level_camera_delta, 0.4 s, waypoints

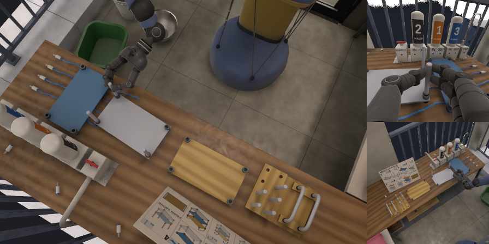R -279 989 443, -64 29 -71, -74 -1 67, 6, tips 0 -14 175, 15 14 177, -15 15 178. Base. Camera 1112, 0 96 28, 100 0 0

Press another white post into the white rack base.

R501517500500500500494t500527486i500475488m500474487 B500500500
